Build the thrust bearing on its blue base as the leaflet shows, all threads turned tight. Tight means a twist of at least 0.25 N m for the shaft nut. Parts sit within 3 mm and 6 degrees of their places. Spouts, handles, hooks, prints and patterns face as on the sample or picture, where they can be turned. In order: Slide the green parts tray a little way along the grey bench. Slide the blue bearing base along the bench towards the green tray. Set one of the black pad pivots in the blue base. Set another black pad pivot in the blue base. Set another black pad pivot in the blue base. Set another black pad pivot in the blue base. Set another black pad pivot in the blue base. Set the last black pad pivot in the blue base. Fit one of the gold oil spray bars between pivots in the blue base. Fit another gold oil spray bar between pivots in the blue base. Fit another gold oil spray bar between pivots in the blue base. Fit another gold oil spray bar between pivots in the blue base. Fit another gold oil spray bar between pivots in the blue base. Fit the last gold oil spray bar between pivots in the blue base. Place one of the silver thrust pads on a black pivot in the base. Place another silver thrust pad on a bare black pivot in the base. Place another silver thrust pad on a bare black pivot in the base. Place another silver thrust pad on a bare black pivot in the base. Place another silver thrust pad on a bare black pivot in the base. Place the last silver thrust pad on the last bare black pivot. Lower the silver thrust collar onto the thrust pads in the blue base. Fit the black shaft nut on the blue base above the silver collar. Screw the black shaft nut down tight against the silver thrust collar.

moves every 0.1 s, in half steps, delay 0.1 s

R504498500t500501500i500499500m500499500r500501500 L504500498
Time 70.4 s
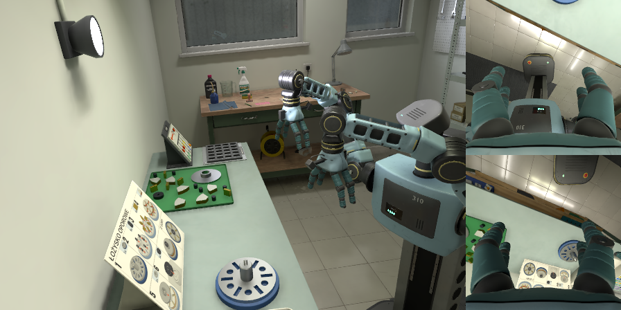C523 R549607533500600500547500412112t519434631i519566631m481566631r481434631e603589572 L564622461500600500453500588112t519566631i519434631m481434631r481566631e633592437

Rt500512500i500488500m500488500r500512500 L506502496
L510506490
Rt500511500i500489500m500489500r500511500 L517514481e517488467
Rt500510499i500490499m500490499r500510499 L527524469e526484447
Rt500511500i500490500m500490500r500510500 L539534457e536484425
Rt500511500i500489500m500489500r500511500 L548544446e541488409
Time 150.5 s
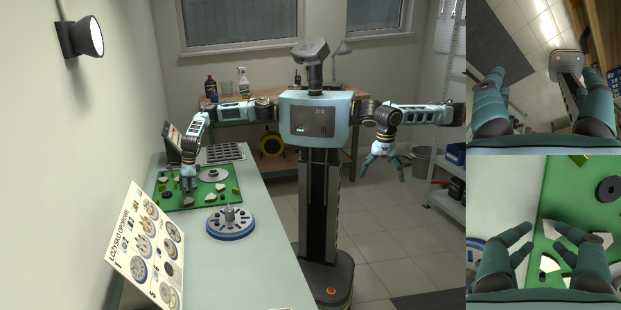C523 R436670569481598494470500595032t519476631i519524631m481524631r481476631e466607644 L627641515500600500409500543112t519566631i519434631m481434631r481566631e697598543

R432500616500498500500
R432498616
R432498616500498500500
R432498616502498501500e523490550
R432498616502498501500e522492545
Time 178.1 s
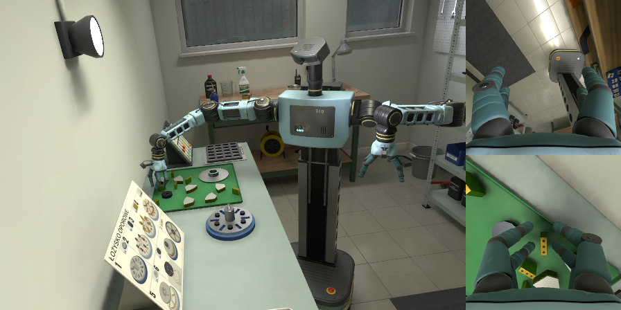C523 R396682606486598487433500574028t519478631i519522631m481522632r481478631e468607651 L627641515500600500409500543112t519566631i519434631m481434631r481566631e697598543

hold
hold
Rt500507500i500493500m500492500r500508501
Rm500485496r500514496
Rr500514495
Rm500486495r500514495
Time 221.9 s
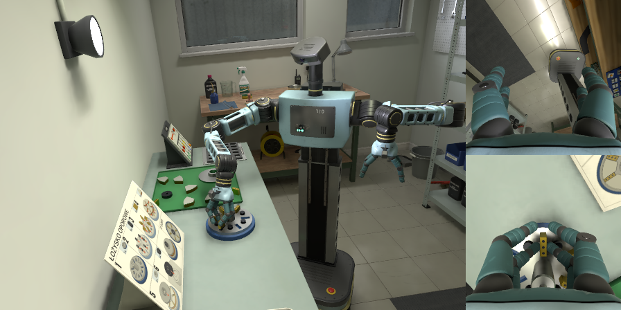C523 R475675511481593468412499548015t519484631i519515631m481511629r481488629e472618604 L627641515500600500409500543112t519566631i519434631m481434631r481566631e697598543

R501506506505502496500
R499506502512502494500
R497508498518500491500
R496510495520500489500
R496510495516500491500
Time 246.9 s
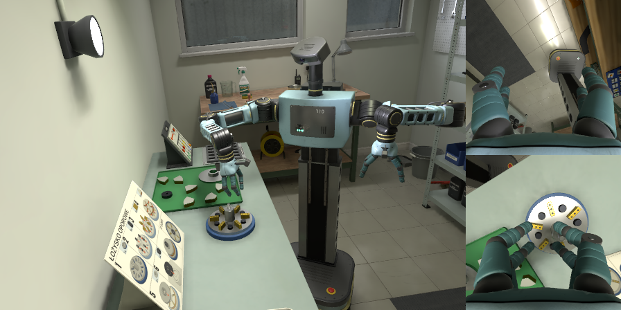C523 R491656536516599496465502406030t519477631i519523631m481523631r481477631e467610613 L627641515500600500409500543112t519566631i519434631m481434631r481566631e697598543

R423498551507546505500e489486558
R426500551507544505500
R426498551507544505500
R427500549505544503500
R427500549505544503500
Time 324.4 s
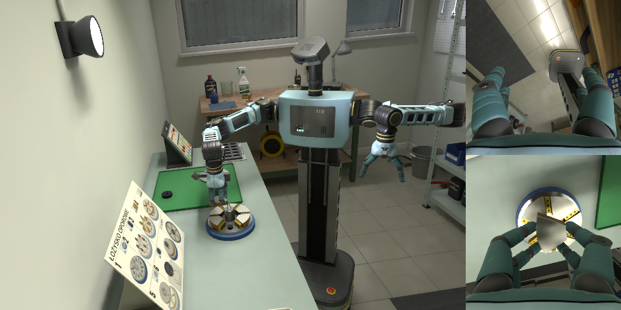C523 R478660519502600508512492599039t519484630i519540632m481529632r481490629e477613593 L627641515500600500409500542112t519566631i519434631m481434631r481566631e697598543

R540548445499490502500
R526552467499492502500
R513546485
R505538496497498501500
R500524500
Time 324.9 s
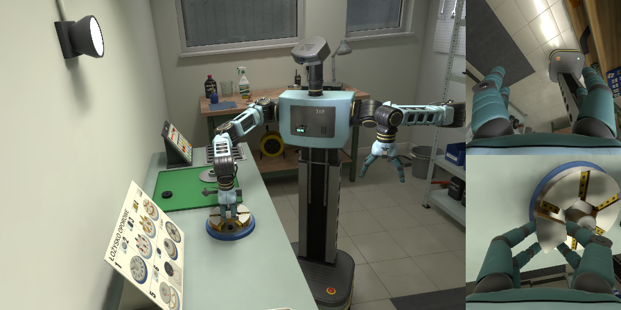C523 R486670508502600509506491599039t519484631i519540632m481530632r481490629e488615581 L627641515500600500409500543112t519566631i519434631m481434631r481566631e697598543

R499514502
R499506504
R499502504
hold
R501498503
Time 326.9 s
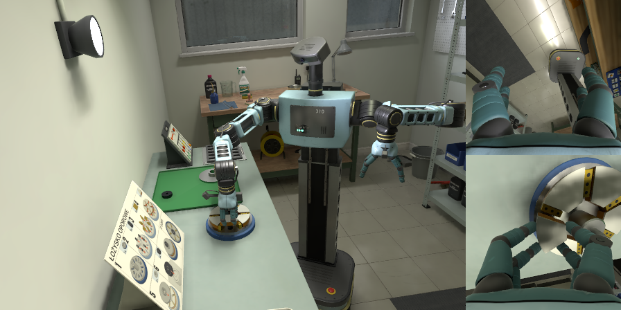C523 R486673508500600507512493599039t519484631i519540632m481530632r481490629e488617581 L627641515500600500409500543112t519566631i519434631m481434631r481566631e697598543

hold
R499498504499502502500
hold
hold
R501496503
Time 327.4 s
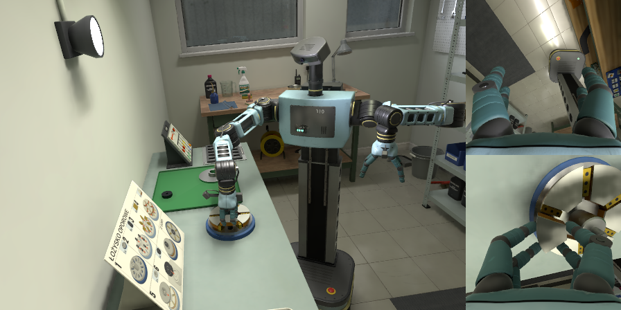C523 R485673508499600507515493599039t519484631i519540632m481530632r481490629e488617581 L627641515500600500409500543112t519566631i519434631m481434631r481566631e697598543

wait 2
R502500501
R502504501
R502508501
R502508504
R501508506
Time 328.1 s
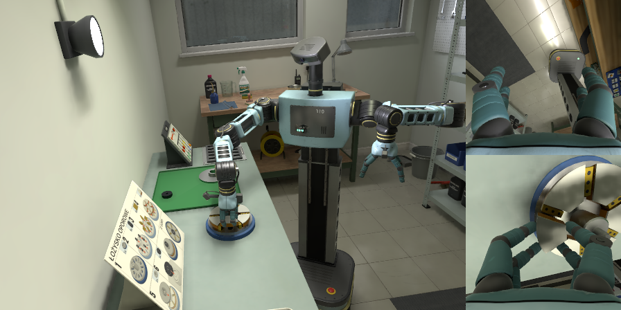C523 R486675508499600507515493599039t519484631i519540632m481530632r481490629e489617581 L627641515500600500409500543112t519566631i519434631m481434631r481566631e697598543

R502506508
R502506508
R502504508
R500506507
R499506504
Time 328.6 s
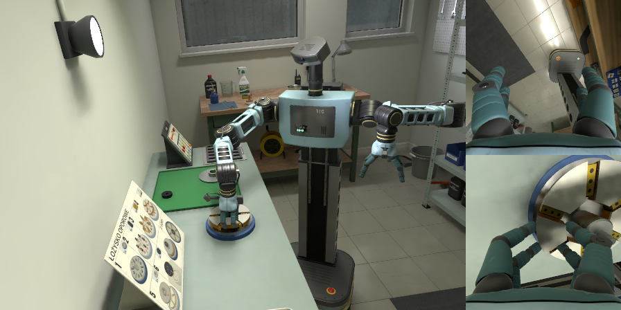C523 R486677508499600507515493599039t519484631i519540632m481530632r481490629e488618581 L627641515500600500409500543112t519566631i519434631m481434631r481566631e697598543

hold
R499504504500502500500t499501501
hold
Rt499503501
Rt499506500
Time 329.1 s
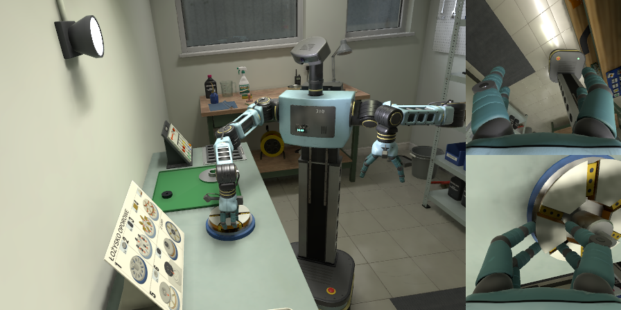C523 R486677509499600508515493599040t518482632i519539632m481529631r481489629e488618581 L627641515500600500409500543112t519566631i519434631m481434631r481566631e697598543

Rt500493500i500508500m500506500r500492500
Rt500486499i500513500m500510500r500494499
Rt500490497i500516498m500513500r500494498
R499504504t500487498i500516498m500514500r500493499
Rt500496500m500513500r500494500
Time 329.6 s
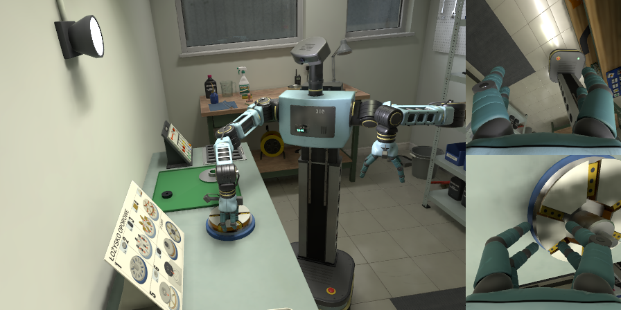C523 R486677508499600508515493599054t518471632i519542632m481533631r481484628e489618581 L627641515500600500409500542112t519566631i519434631m481434631r481566631e697598543

R501502508t500499501i500514497m500511500r500496501
Rt500503501i500512497m500507501r500499501
Rm500503502
Ri500510498m500500502
Rm500497502
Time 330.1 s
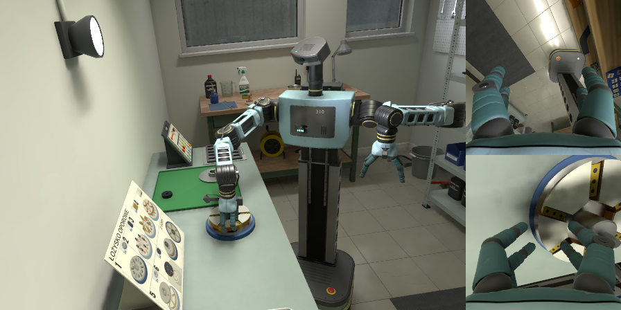C523 R485677508499600508515493599060t518469632i519545631m481536631r481479629e489618581 L627641515500600500409500542112t519566631i519434631m481434631r481566631e697599543

Ri500510499m500496502
Rm500495501
Ri500511499m500495500
Rm500495498
Rm500497498
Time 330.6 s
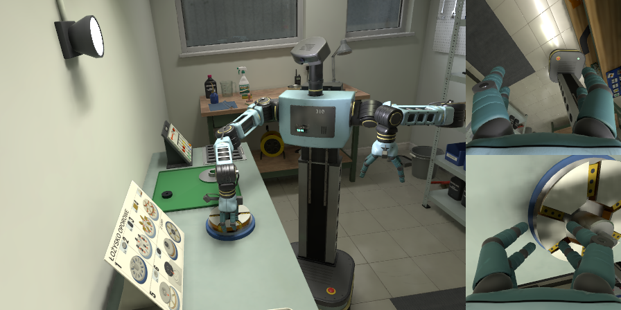C523 R486677508499600508515492599057t518470632i519542632m481533632r481479629e489618581 L627641515500600500409500543112t519566631i519434631m481434631r481566631e697599543

Ri500513499m500499498
R500500507i500506500m500501500
R502492508i500499500m500501501
R502476508t500498500i500501500m500503501r500498500
R500454507t500495500i500505500m500505501r500495500
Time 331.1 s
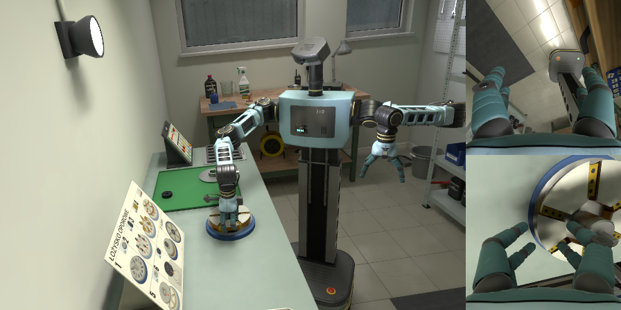C523 R486677508499600508515492599057t518470632i519542632m481532631r481479629e489618581 L627641515500600500409500542112t519566631i519434631m481434631r481566631e697599543

R498436513t500490499i500510499m500508500r500486501
R496424527t500492499i500510499m500506500r500485502
R490430556i500510499r500487502
R483446591498500499500t501499500i500502499
R477468621i500496500
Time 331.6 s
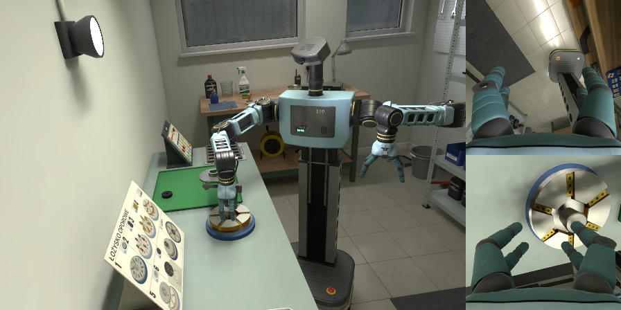C523 R485664512498600507515494599073t518460631i519550632m481539632r481465630e483614585 L627641515500600500409500543112t519566631i519434631m481434631r481566631e697598543

R477484635i500492500r500498500
R476494639i500490500
R477498638501500498500i500491500
R477500638499500497500r500499500
R477500638
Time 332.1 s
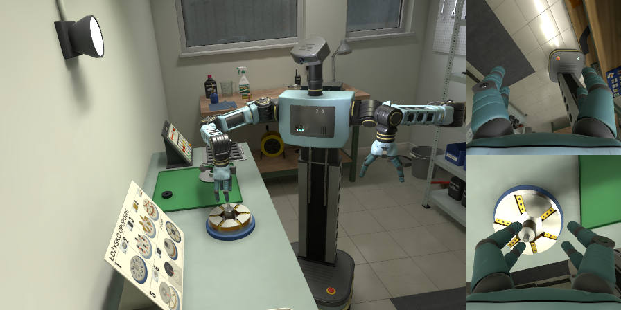C523 R480660539498600505515495599066t519460631i519542631m481539632r481462631e468614611 L627641515500600500409500543112t519566631i519434631m481434631r481566631e697598543

R477500638499502497500
R477500638
R477500638
R477500638501500498500
R477500638
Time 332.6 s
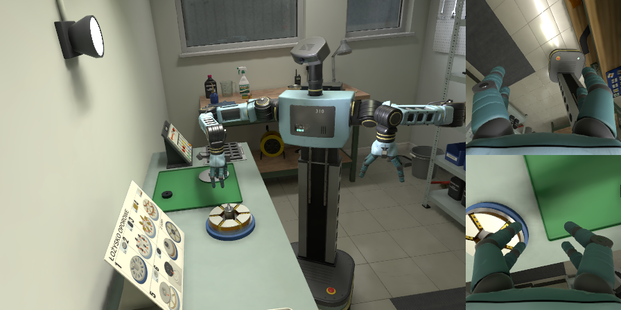C523 R475660568499600503516497599063t519460631i519539631m481539632r481461631e466608642 L627641515500600500409500543112t519566631i519434631m481434631r481566631e697598543

R477500638498500499500
R477498638
R479498639498502499500e588442622
R478498636
R478500636
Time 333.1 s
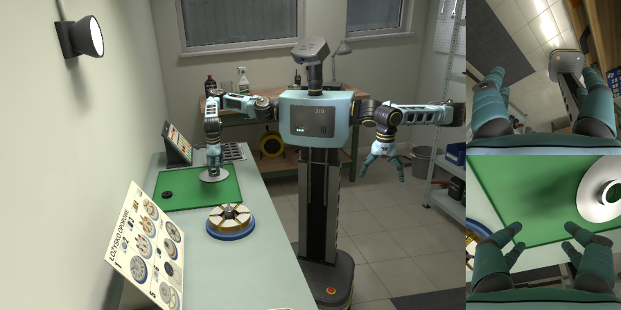C523 R470660598499600502516498599062t519460631i519539631m481539632r481461631e479595672 L627641515500600500409500543112t519566631i519434631m481434631r481566631e697598543

R478504636
R480512634498500499500e610472569
R482528621
R484546601
R487556574
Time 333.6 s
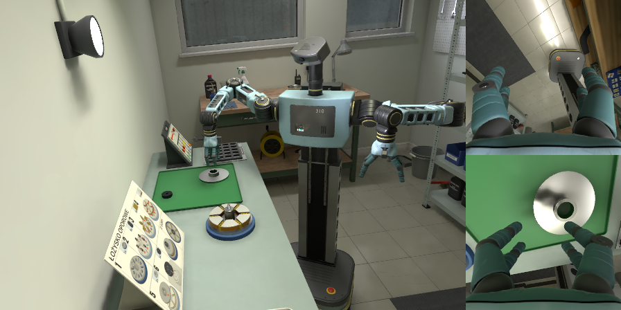C523 R466662626500600500517500599062t519460631i519539631m481539632r481461631e502587690 L627641515500600500409500543112t519566631i519434631m481434631r481566631e697598543

R491560548
R496552527
R500544514
R500530507e491510499
R501520503
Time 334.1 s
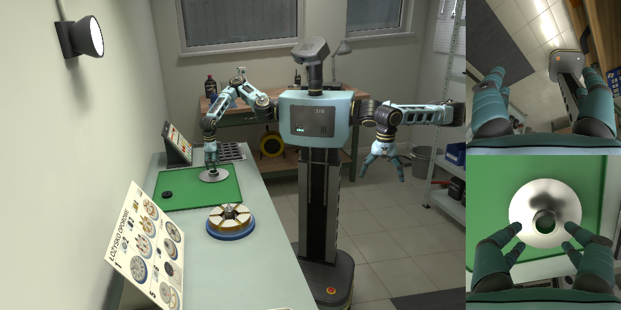C523 R464674637500600500517500599062t519460631i519539631m481539632r481461631e506586691 L627641515500600500409500543112t519566631i519434631m481434631r481566631e697598543

R500512500
hold
hold
hold
R502500501
hold
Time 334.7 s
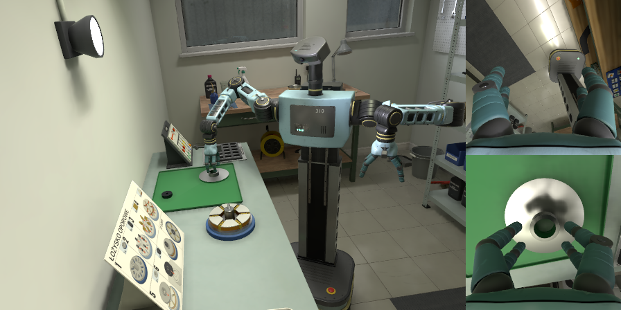C523 R464677637500600501517499599062t519460631i519539631m481539632r481461631e504587691 L627641515500600500409500543112t519566631i519434631m481434631r481566631e697598543

R501508503
R498520503
R497530505
R499536504498502499500
R501532503
R502524501
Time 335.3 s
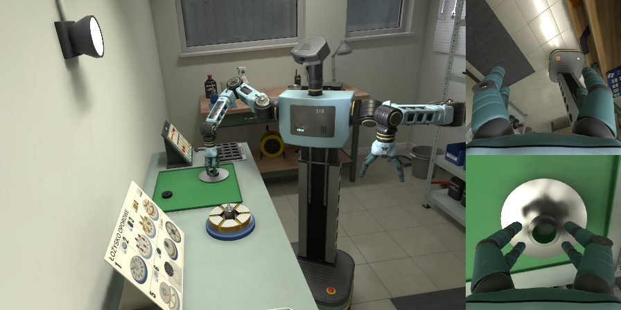C523 R463682638500600500517500599062t519460631i519539631m481539632r481461631e502588690 L627641515500600500409500543112t519566631i519434631m481434631r481566631e697598543

R502514501
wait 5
R500500500
hold
R501500498
hold
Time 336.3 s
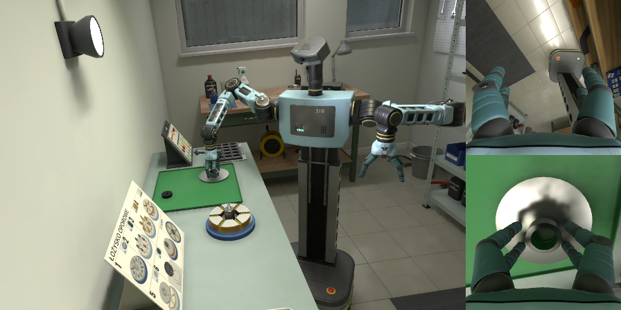C523 R463685638501600500518500598062t519460631i519539631m481539632r481461631e501589690 L627641515500600500409500543112t519566631i519434631m481434631r481566631e697598543

hold
hold
Rt500505500i500495500m500495500r500505501
Rr500505501
Rr500505500
Rt500505500i500495500m500495500r500505500
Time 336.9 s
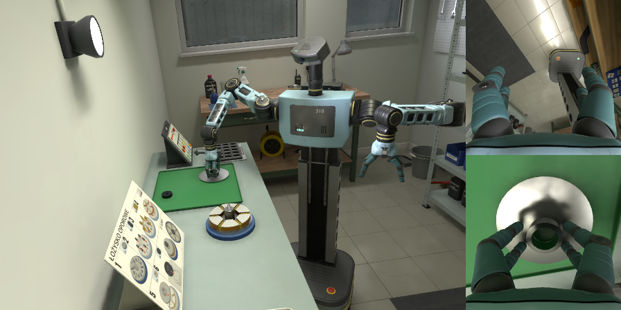C523 R463685637501600500518500598056t519464631i519536631m481537632r481464631e501589690 L627641515500600500409500543112t519566631i519434631m481434631r481566631e697598543

Rt500505500i500495500m500495500r500505500
Rt500505500i500495500m500495500r500505500
Rt500505500i500495500m500495500r500506500
Rt500505500i500500499m500494500r500506500
R500500500t500506500m500494500r500506500
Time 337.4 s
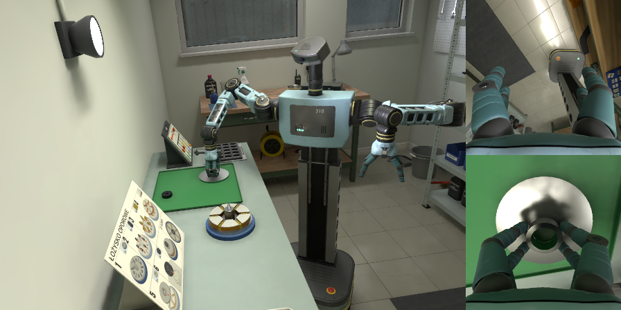C523 R463685638501600500518500598045t519470631i519532632m481531632r481470632e501589690 L627641515500600500409500543112t519566631i519434631m481434631r481566631e697598543

Rt500501499i500498499m500498499r500502499
Rt500510497i500481496m500483495r500516495
Rt500519493i500467489m500468488r500529488
Rt500521493i500467489m500467487r500531488
Rt500521492i500466487m500466486r500532486
Rt499523492i500463485m500463484r500535484
Rt499525490i500460482m500460481r500538481
R500498500499500502500
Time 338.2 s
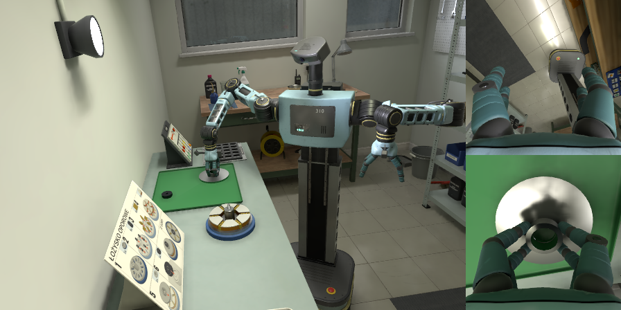C523 R463686638501600500518500598038t519474630i519529631m481527631r481475631e500589690 L627641515500600500409500543112t519566631i519434631m481434631r481566631e697598543

hold
hold
R500492500
R500484500
R500468500
R502450497e525494513
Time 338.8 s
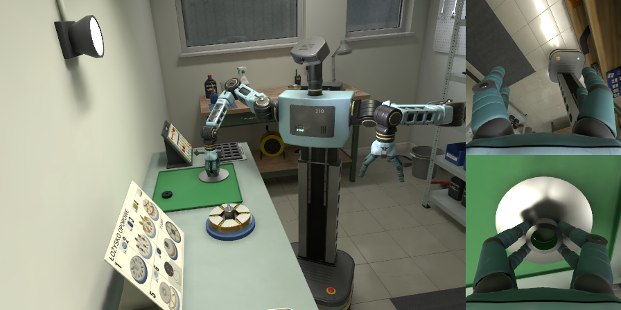C523 R463685637500600500517500598038t519474630i519529631m481527631r481475631e501589690 L627641515500600500409500543112t519566631i519434631m481434631r481566631e697598543

R509436480
R515432454
R520440422500502500500
R523438394
R526448379500502500500e428524460
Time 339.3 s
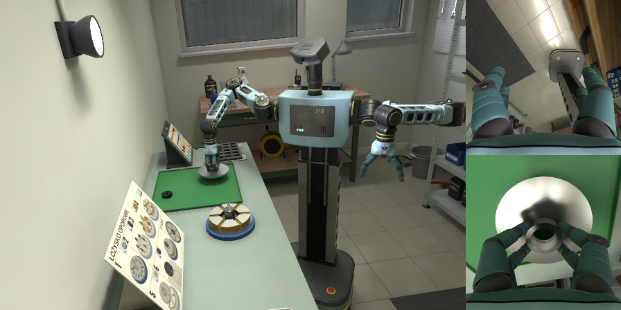C523 R465674629500600500518500598038t519474630i519529631m481527631r481475631e501588690 L627641515500600500409500542112t519566631i519434631m481434631r481566631e697598543

R526454375e419532448
R528462376499502502500e414538435
R528466376e413540422
R530466377499504502500
R530468377
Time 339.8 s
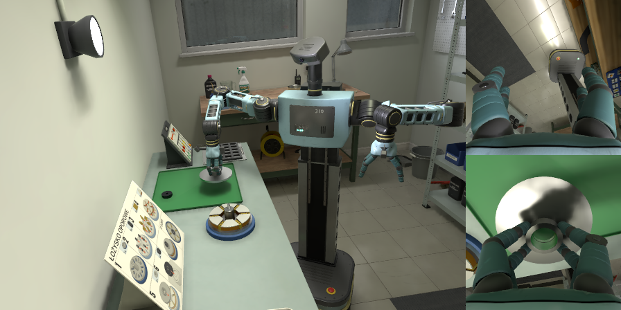C523 R470667602500600500519500598038t519474630i519529631m481527631r481475631e483595677 L627641515500600500409500543112t519566631i519434631m481434631r481566631e697598543

R530466377498504499500
R528466376
R528466376497502501500
R528466376499502502500
R530466377e473530367
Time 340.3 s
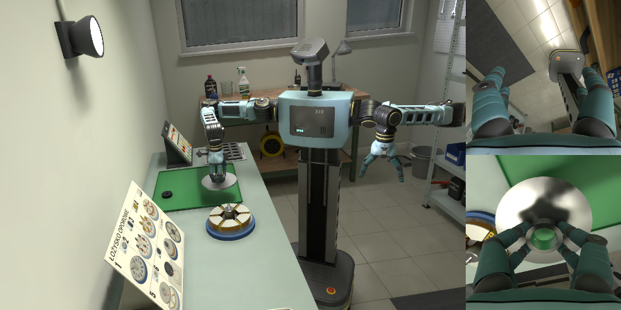C523 R475662574500600501522499598038t519474630i519529631m481527631r481475631e468605653 L627641515500600500409500543112t519566631i519434631m481434631r481566631e697599543

R530464377497504501500e486524366
R530464377e498516367
R528464376e507510371
R528466378499502502500e518504369
R527470380499502502500e527498373
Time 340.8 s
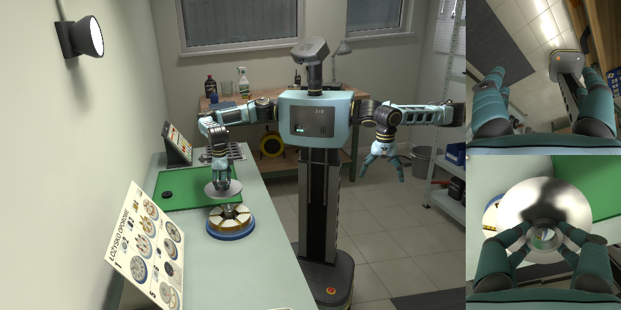C523 R480657547501600500524499597038t519474630i519528631m481527631r481475631e465610624 L627641515500600500409500542112t519566631i519434631m481434631r481566631e697598543

R525482391
R521498407
R514518441
R507532473
R502536497
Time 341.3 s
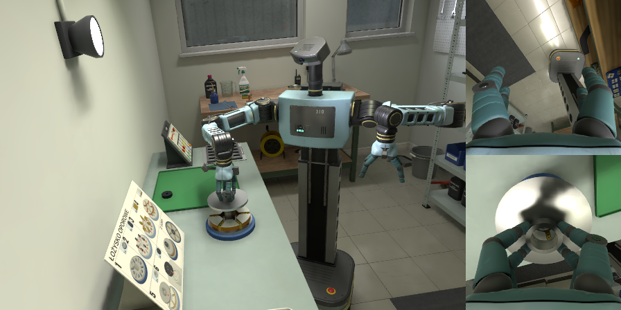C523 R485658526501600501525499597038t519474630i519528631m481527631r481475631e472611602 L627641515500600500409500542112t519566631i519434631m481434631r481566631e697599543

R499528504
R498514506
R499506504
hold
R503494502
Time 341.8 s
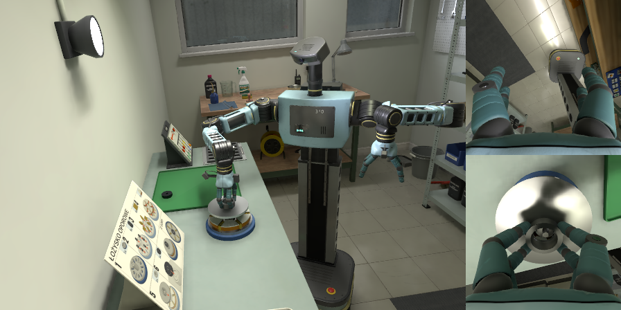C523 R484665526500600500525500597038t519474630i519528631m481527631r481475631e472614602 L627641515500600500409500543112t519566631i519434631m481434631r481566631e697599543

hold
R502490504
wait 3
R503488502
R505486503
hold
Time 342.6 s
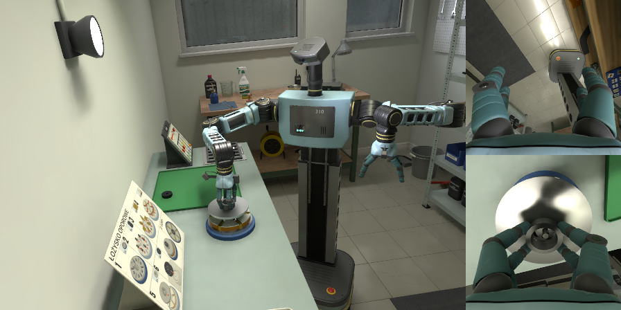C523 R484665526500600500525500597038t519474630i519528631m481527631r481475631e472614602 L627641515500600500409500543112t519566631i519434631m481434631r481566631e697599543

R504486505
hold
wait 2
R504492505
R504496508t499524491i501461482m501461480r501538481
R504498508
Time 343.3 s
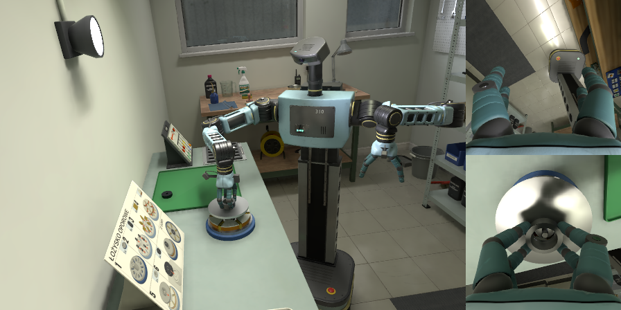C523 R485665526500600500525500597038t519474630i519528631m481527631r481475631e472614602 L627641515500600500409500543112t519566631i519434631m481434631r481566631e697599543

R504500505
R502502504
R503504502
R502508504
R502510504
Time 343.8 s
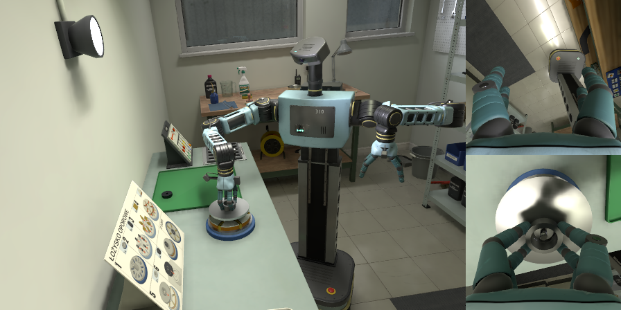C523 R485667527500600500525500597038t519474630i519528631m481527631r481475631e472615603 L627641515500600500409500542112t519566631i519434631m481434631r481566631e697599543

R502510504
R502508504i501461482m501461480r501538480
R504504505i501461482m501461480r501538480
R502500504i501461482m501461480r501538480
R502498504i501461482m501461480r501538480
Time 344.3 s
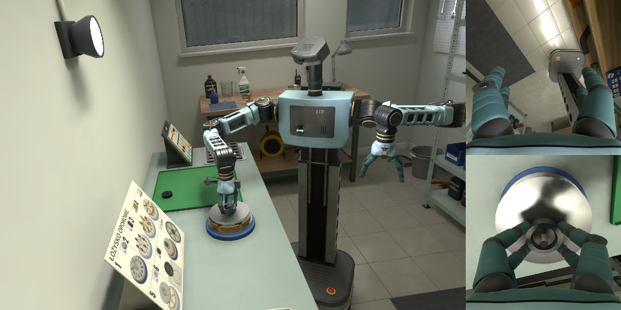C523 R485672527500600500525500597038t519474630i519528631m481527631r481475631e472617603 L627641515500600500409500542112t519566631i519434631m481434631r481566631e697599543

R502498504i501461482m501461480r501538480
Ri501461482m501461480r501538480
Ri501461482m501461480r501538480
Ri501461482m501461480r501538480
Ri501461482m501461480r501538480
Ri501461482m501461480r501538480
R502498504t499519494i501469488m501469487r501530487
Rt500506498i500489497m500489497r500511497
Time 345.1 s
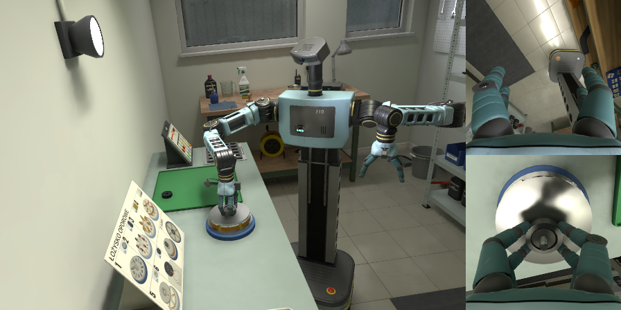C523 R485673527500600500525500597038t519474630i519528631m481527631r481475631e472617603 L627641515500600500409500542112t519566631i519434631m481434631r481566631e697599543

Rt500499500i500501500m500501500r500499500
Rt500497500i500503500m500503500r500497500
Rt500496500i500505500m500505500r500496500
Rt499491500i500509500m500510500r500490500
Rt499490500i500509500r500489500
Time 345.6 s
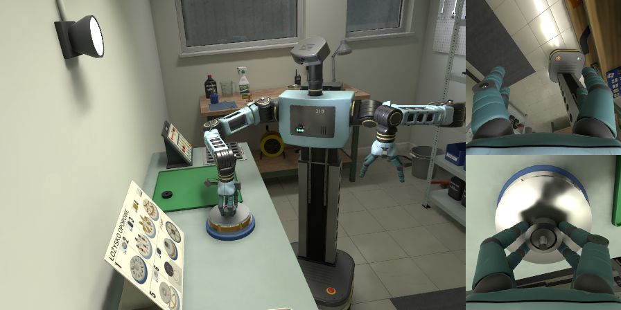C523 R485673527500600500525500597045t520470630i519531631m481530631r481471631e472617603 L627641515500600500409500543112t519566631i519434631m481434631r481566631e697598543

Rt499494500i500504500m500505500r500492500
Rr500497500
Rt500501501
Rr500501500
hold
R501496503
R501490503
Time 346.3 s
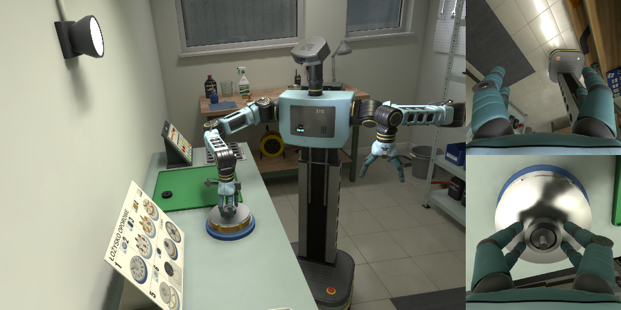C523 R485673527500600500525500597059t519463631i519538631m481537631r481463631e472617602 L627641515500600500409500543112t519566631i519434631m481434631r481566631e697598543

R501480503
R501462503
R497446505
R483438517500496500500
R464444534500490500500
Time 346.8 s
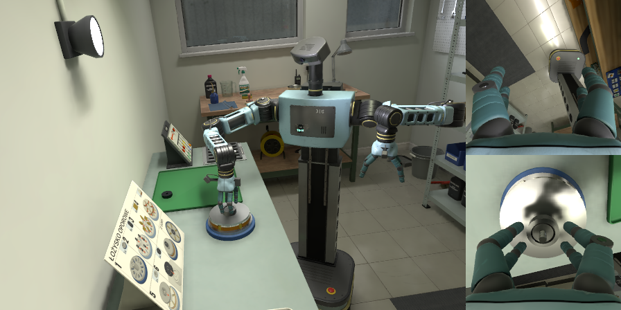C523 R485668527500600500524500597059t519463631i519538631m481537631r481463631e472615603 L627641515500600500409500543112t519566631i519434631m481434631r481566631e697598543

R436466558500480500500
R415488577500472500500
R402508588500468500500
R399516593500466500500
R400518591502464501500
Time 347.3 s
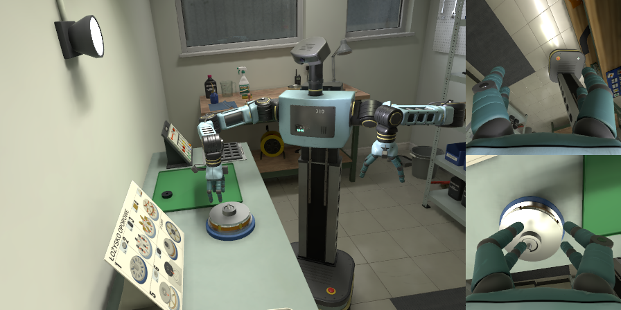C523 R472661539500600499510501600058t519463631i519538631m481537631r481463631e467612616 L627641515500600500409500543112t519566631i519434631m481434631r481566631e697598543

R400518591502462501500
R400518591502460501500
R398518590500458500500
R398518590500458500500
R400518591500458500500
